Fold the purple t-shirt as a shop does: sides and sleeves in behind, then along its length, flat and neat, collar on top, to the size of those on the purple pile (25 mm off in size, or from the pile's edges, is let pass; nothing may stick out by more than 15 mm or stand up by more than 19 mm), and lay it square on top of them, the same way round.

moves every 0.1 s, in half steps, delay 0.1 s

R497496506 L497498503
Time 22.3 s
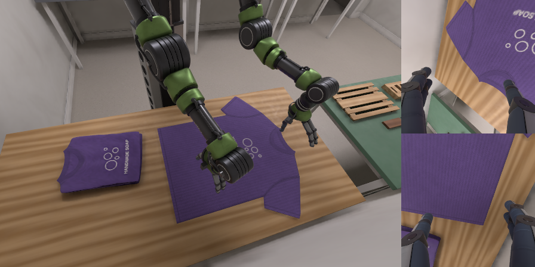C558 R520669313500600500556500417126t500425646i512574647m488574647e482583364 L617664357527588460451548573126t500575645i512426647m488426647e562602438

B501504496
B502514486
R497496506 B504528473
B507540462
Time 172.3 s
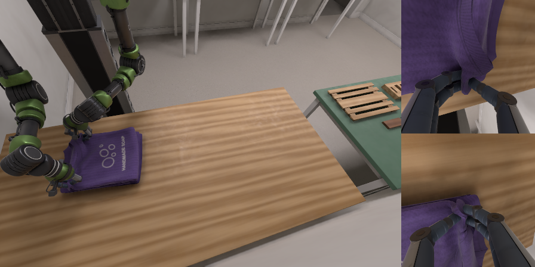C558 R375701308472596495406471483003t500480642i512499646m488500645e334653384 L370701364472596495406471483006t500508642i512484644m488486645e424660453

R510506503501500494500 L510506503501500494500
R510508503500500491500 L510508503500500491500
R507508504501500489500 L507508504502500488500
R505508503502500485500 L505508503503500483500
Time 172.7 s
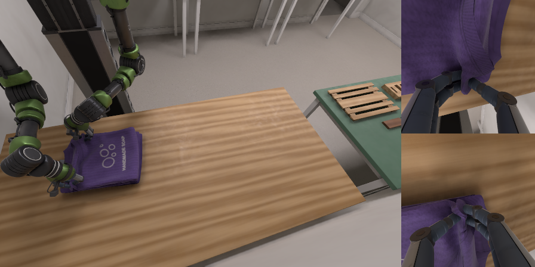C558 R377702309476597496405476483003t500480642i512499646m488500645e334653384 L372702364476597496405475483006t500508642i512484644m488486645e424660453

R503506502504500481500 L503508502504500481500i500518493
R501508503505500480500 L503508502504500481500
R501508503505500480500 L503510502505500480500
R501508503504502481500 L503510502505500480500
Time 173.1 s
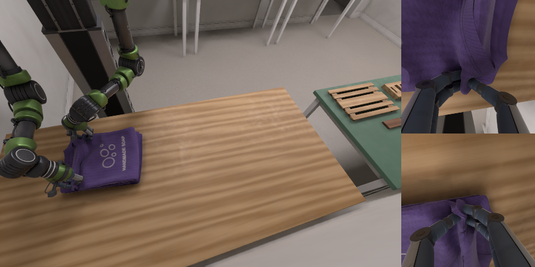C558 R378703309488599498402488482003t500480642i512499646m488500645e331654385 L372703364487599497402487483006t500507641i512484645m488486646e423660450

R502508501503500483500 L503510502503500483500t500478487
R503506502502500488500 L505510503502500488500
L504510505502500492500
R503504504
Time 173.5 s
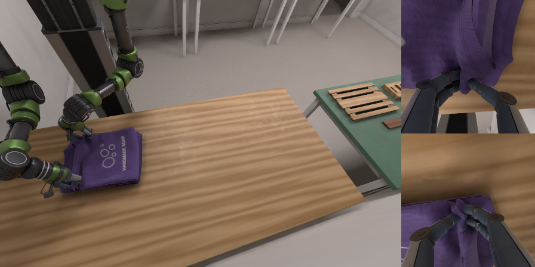C558 R378704309497600499402497482003t500480642i512498646m488500645e330654385 L372703364496600499402496483006t500507641i512483645m488485646e422660448

Rm500480488 L505510503
hold
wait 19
R499504502501500494500 L501508503502500492500
R497502501502500488500t500522491i500484489m500486491 L496508503503498486500t500483491i500515494m500519491
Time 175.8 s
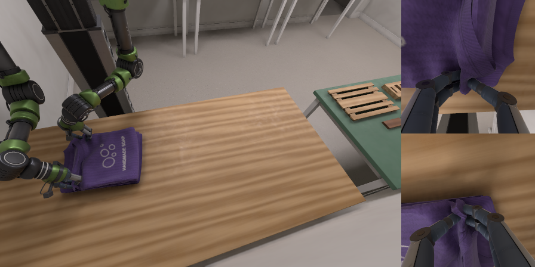C558 R378704309498600500402498482003t500480642i512498646m488500645e330654385 L372703364497600499401497483006t500507641i512483645m488485646e422660447

R495502502503500483500t500510498i500502497m500503498 L492506502503498483500t500498499i500506498m500507497
R495502502503500483500t500499502i500520501m500519501 L490504501503500483500t500513504i500496501m500495500
R495502502502500488500t500496503i500523501m500522502 L492504502503500486500t500517505i500494502m500492501
R495502502503500490500t500493503i500523501m500521502 L495504502502500488500t500518504i500493502m500491501
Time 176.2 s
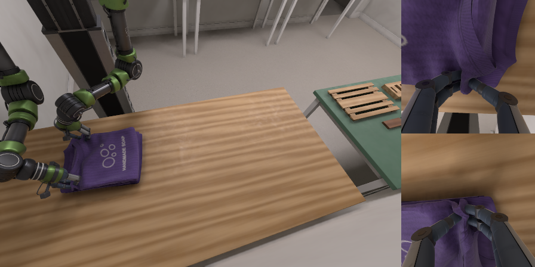C558 R378704309507600501402507482007t500481643i512505645m488506645e328655386 L371703364506600501402506482009t500510642i512483645m488484646e420660444

R495500502502500492500t500494502i500513500m500516501 L495502502500500491500t500513502i500494502m500492501
R496498503500500491500i500504500m500511500 L496500503501500494500t500509501i500495501
Rt500497501 L499500502500500496500t500501500
Rt500503499m500498500 L499500502t500498499i500499500m500499500
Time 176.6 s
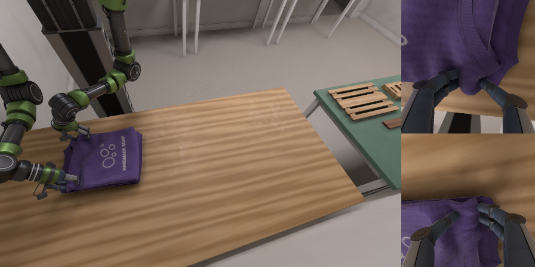C558 R377704309513599502403514482035t500475646i512525646m488528646e326655387 L370704364513599502402513482037t500529646i512476647m488475647e419660442

Rt500510497i500495499m500490499 Lt500491498i500506499m500506499
Rt500516494i500490497m500485497 Lt500485496i500512497m500511497
Rt500516495i500489497m500486497 Lt500482494i500515495m500515496
Rt500508497i500493498m500492498 Lt500488496i500511497m500510497
